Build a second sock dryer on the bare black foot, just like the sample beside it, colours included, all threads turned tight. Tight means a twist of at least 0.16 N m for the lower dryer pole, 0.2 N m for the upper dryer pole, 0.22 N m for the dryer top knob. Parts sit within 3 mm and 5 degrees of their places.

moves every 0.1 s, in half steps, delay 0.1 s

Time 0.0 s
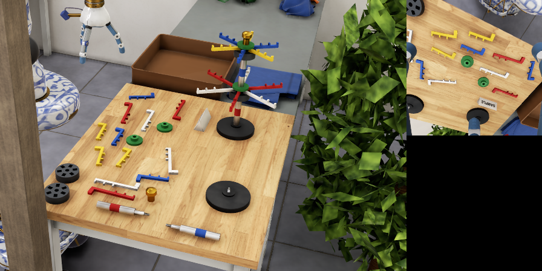C533 R427696669500600500535500594142t500418647i571541647m429541647e356640709

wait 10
R500494500
R500482500e500484500
R500468500e500466500
R500456500e500456500
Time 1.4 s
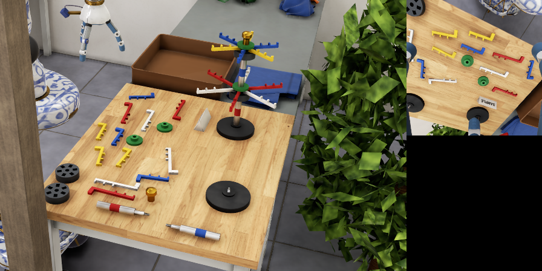C533 R427693669501600500535500594142t500418647i571541647m429541647e356639709

R500448500e500456500
R500450500e500458500
R500458500e500460500
R500462500e500460500
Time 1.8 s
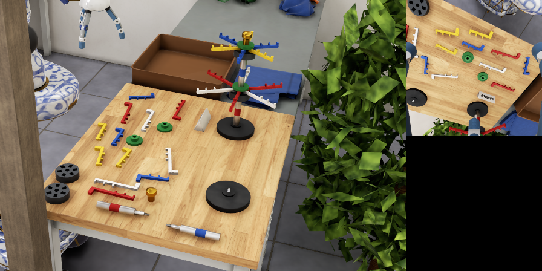C533 R427683669501600500535500594142t500418647i571541647m429541647e356629709

R500460500e500460500
R500462500e500460500
R500464500e500460500
R500472500e500460500
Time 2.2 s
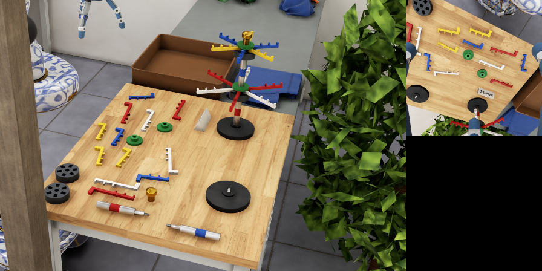C533 R427674669500600500535500594142t500418647i571541647m429541647e356621709

R500486500e500476500
hold
hold
hold
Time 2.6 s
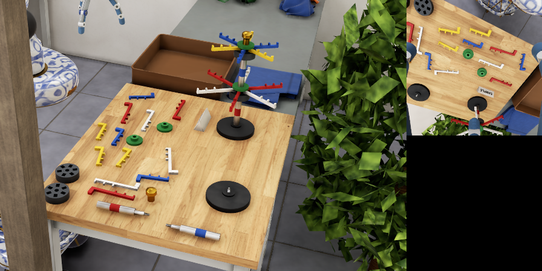C533 R427672669500600500535500594142t500418647i571541647m429541647e356615709

hold
B501500500
B505498501
B512496502
B519495504
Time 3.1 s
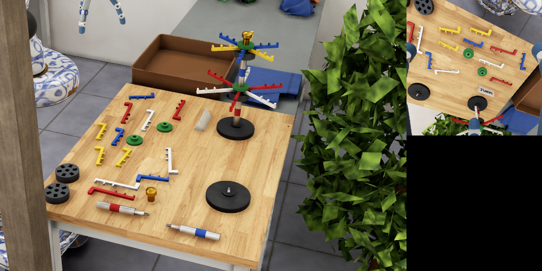C533 R428671668501600500535500594142t500418647i571541647m429541647e357615709

B525493505
B530491505
B535490506
B539489507
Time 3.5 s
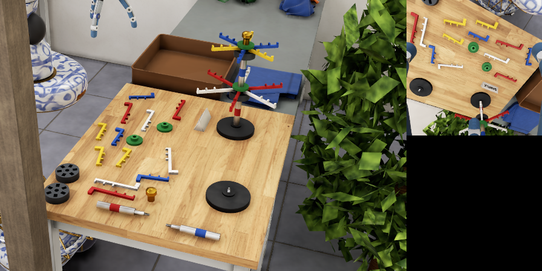C533 R439671662501600500533500594142t500418647i571541647m429541647e366615702

B542487508
B545487508
B546487508
B546487509
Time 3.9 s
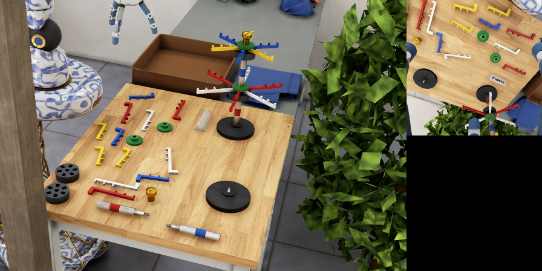C533 R456672653501600500531500595142t500418647i571541647m429541647e381615692

B546486509
B544487508
R500500498 B541488507
B538489507
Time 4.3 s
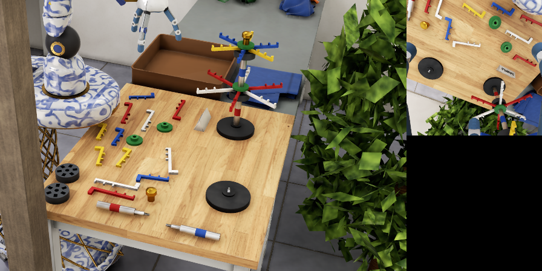C533 R474672644500600500529500596142t500418647i571541647m429541647e399615681

B534490506
B529491505
B524493504
B517495504
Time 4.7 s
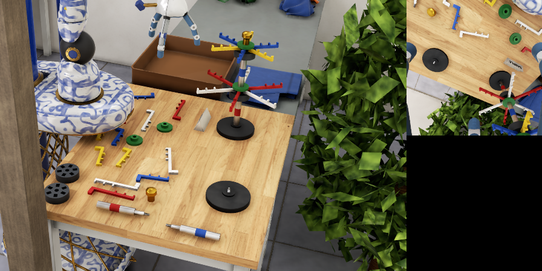C533 R488672637500600500527500596142t500418647i571541647m429541647e412615672

B511497502
hold
hold
hold
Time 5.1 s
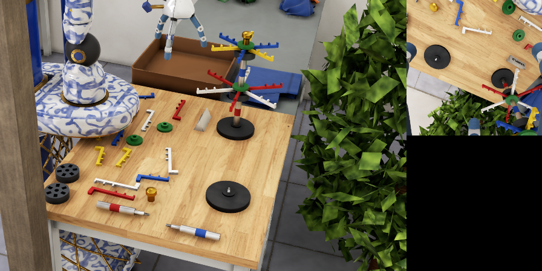C533 R491672635500600500526500596142t500418647i571541647m429541647e417615670

hold
hold
hold
hold
R491516484502520500500t500505500i495497500m505497500
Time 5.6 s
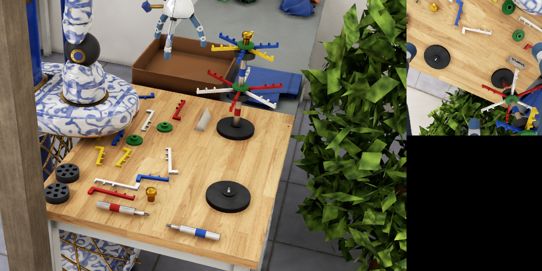C533 R491672636500600500526500596142t500418647i571541647m429541647e417615670

R483532465506542499500t500511500i491495500m509495500
R478546454506556499500t500512500i490494500m510494500
R476556451506562501500t500510500i491495500m509495500
R475562449506566501500t500507500i491495500m509495500
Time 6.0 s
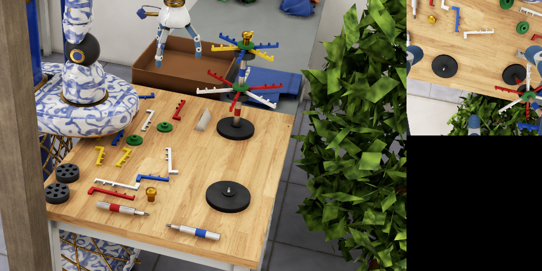C533 R488678629501600503551497586128t500428647i562536647m438536647e417615669

R475562449506566501500t500505500i491495500m509495500
R475562449506566501500t500505500i491495500m509495500
R477562449506566501500t500506500i491495500m509495500
R476562451503566503500t500507500i491495500m509495500
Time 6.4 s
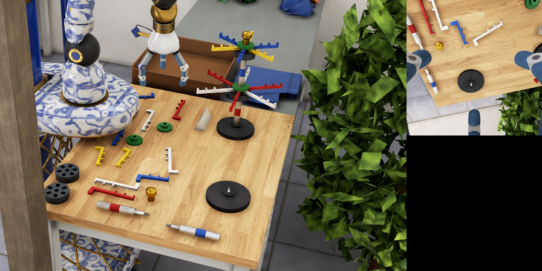C533 R483692618502600508586494550107t500436647i552530647m448530647e421616667

R476562453503566503500t500508500i491494500m509494500
R476562453503568503500t500508500i490494499m510494499
R476562451503568505500t500508500i494497499m506497499
R476562451501566504500t500508500i496498499m504498499
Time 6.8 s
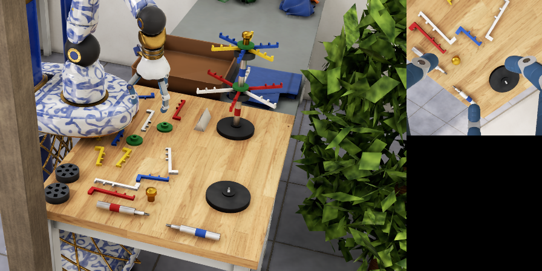C533 R478706608505599510600495501085t500445647i542524647m458524647e428617663

R476564453501566504500t500508500i497498498m503499498
R476562453501566504500t500500499i498499500m502499500
R478562454501566504500t500504499i492495497m508495497
R478564454499568506500i500500499m501499499
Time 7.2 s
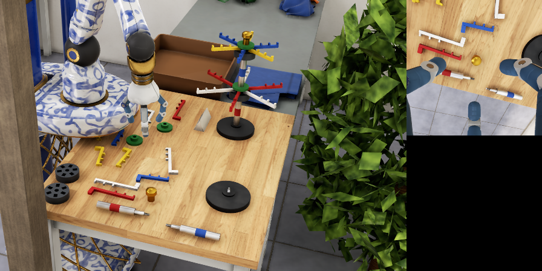C533 R473720597506599509588499452072t500453647i537521645m463522645e438620656

R478564454499566506500t500505499
R476566453499566506500t500504500i499500500m501500500e553532465
R475566455496566507500t500502498i502501500m498501500
R479566456496566507500
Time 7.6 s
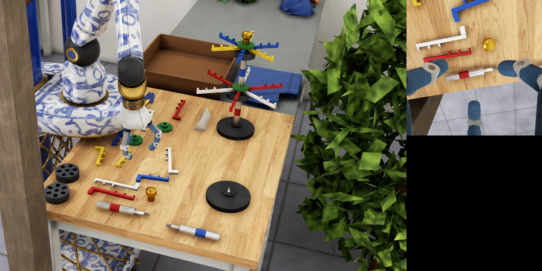C533 R468735586506600507553503415066t500457646i535520644m465520644e449627648

R479568456496566507500i502501500
R477570456496564507500
R481572459494560507500
R485564468495546505500
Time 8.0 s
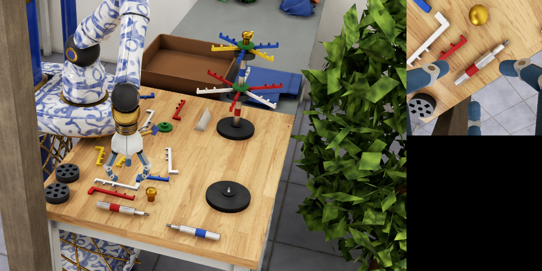C533 R463750577503600503505503400067t500458644i536521644m464521644e460637639

R490552479495532503500
R494530488498516501500
hold
hold
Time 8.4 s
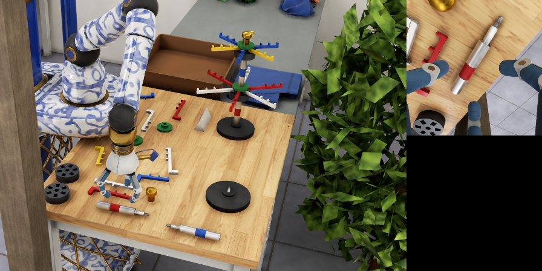C533 R461762571500600501479501402067t500458644i536521644m464521644e465645632

hold
hold
hold
Rt500505503i497498502m503498502
hold
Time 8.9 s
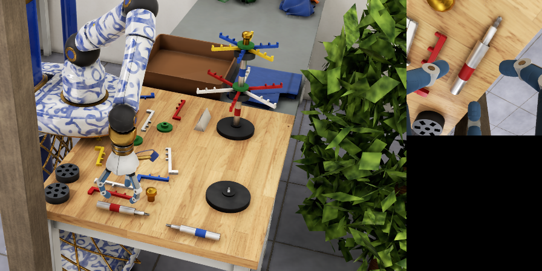C533 R461762571500600500479501402067t500458644i536521644m464521644e465645632

Rt500506503m502499502
Rt500509500i499500501
Rt500509500
hold
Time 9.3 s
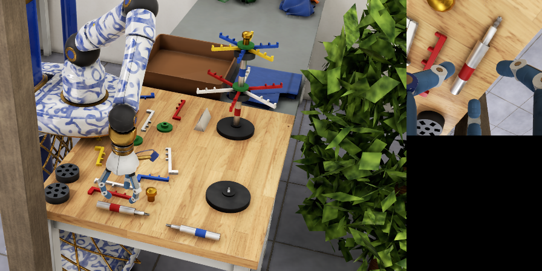C533 R461762571500600500479501402058t500467647i534520646m466519646e465645632

hold
hold
hold
R498532500
R497562497498500501500
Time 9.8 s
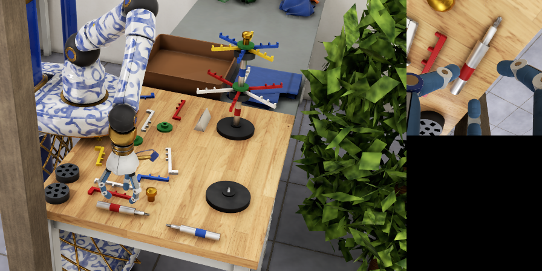C533 R461762571500600500479501402055t500471647i534520646m466520646e465645632

R497562497
R500546500
R500532502e509522488
R500522500500498500500
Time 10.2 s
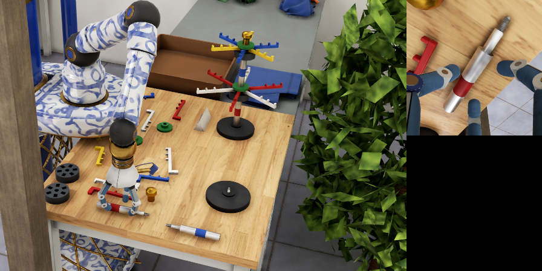C533 R460774571500600500479500402055t500472647i534520646m466520646e467652627

R500512500
hold
hold
hold
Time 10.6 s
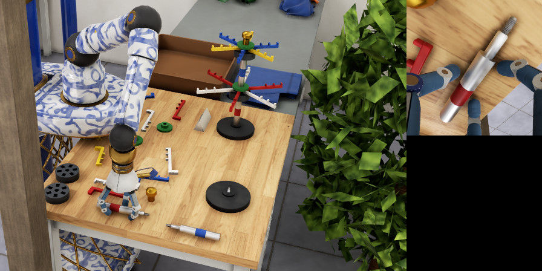C533 R460777571500600500480500402055t500472647i534520646m466520646e468654626

Rt500505502i497498500m503498500
hold
Rt500506501
Rt500506501
Rt500506501
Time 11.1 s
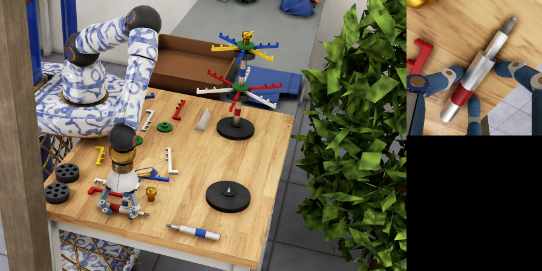C533 R460777571500600500480500402048t500476649i531518646m469518646e468654626

Rt500506501
Rt500507500
Rt500509499
Rt500512497
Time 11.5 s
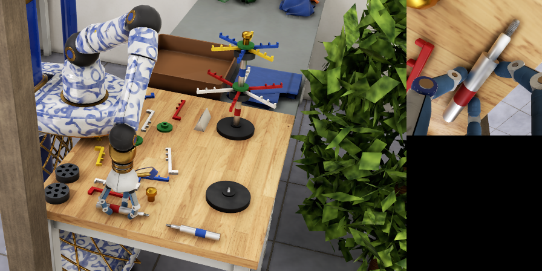C533 R460777571500600500480500402044t500482650i531518646m469518646e468654626

Rt500515494
Rt500518491i500497501m500498501
Rt500518490i500494500m500496500
R500498500t500517490i499490500m500491500
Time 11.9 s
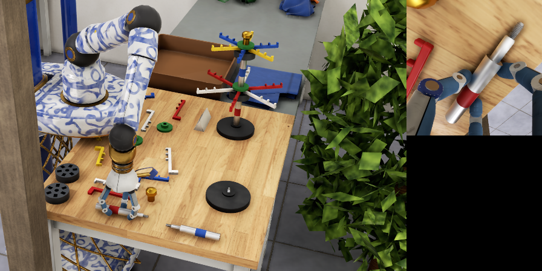C533 R460777571500600500480500402042t500489649i531522647m469522647e468654626

R500490500t500517490i496488499m502489500
R500478500t500517490i494487498m505488499
R500462502
R504448501502500499500
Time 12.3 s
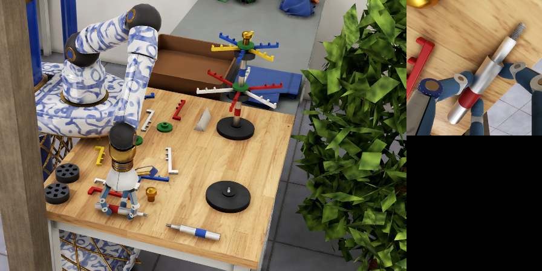C533 R460775571500600500480500402041t500491647i531523648m469523648e468653627

R523440505508494492500
R548442513516488483500
R567448520522484474500
R581456521527480465500
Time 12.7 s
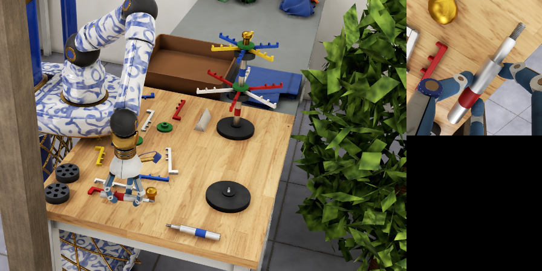C533 R466763573506600506485507401041t500491647i531523648m469523648e464646630

R589462523528478459500
R591466525527476455500
R588470527523478452500
R588474527522480448500e482524461
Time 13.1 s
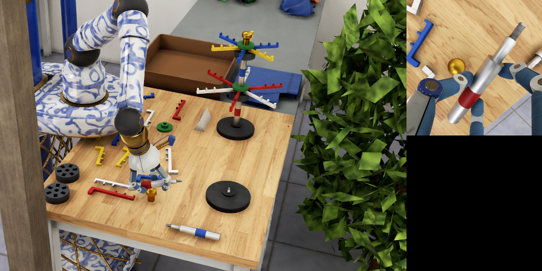C533 R485754579530591528506527404041t500491647i531523648m469523648e458645625

R589478525519482445500
R589480525515484442500
R586482526514486442500
R586486526512490439500
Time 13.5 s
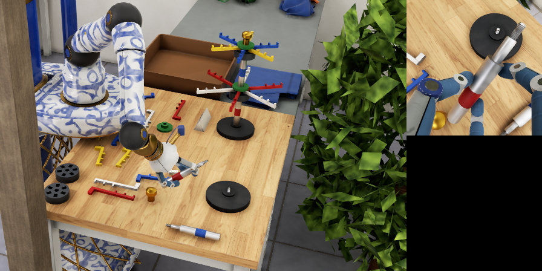C533 R505748585556569545532532411041t500491647i531523648m469523648e455651617

R586490526509492436500
R584494526507496436500
R584500526504500437500
R582506527502502439500
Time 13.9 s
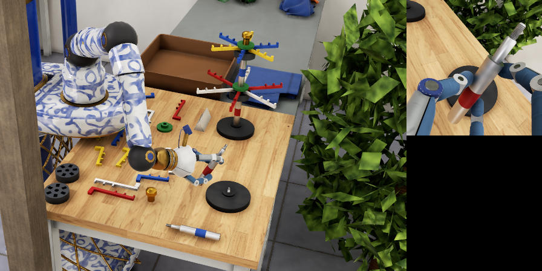C533 R524744591577535554550519416041t500491647i531523648m469523648e453662608

R565516521502504449500e514580475
R544522514500506463500
R523518507500504482500
R508506502499502494500
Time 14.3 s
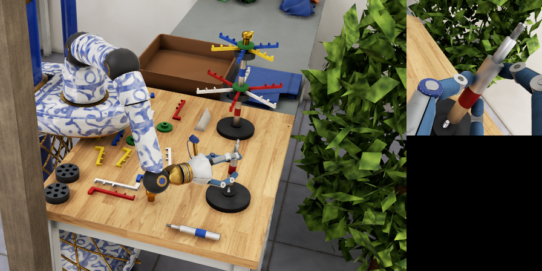C533 R538746595585504553553501415041t500491647i531523648m469523648e456678602

R500500500
hold
hold
R496504501
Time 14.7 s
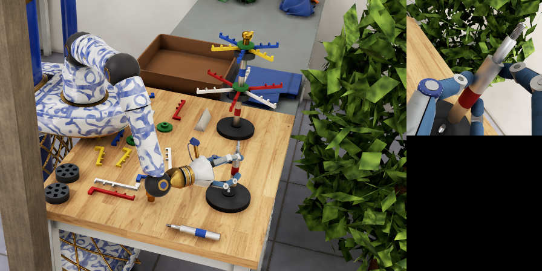C533 R539747596585502552552499415041t500491647i531523648m469523648e456680602

R491506502502500500500
R489508502
R489508502501500502500
R493510503
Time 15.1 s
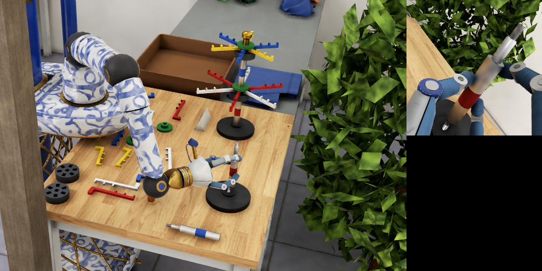C533 R537748596585502552552500415041t500491647i531523648m469523648e456680601

R498510501
R500510500
R500510500
R500510500
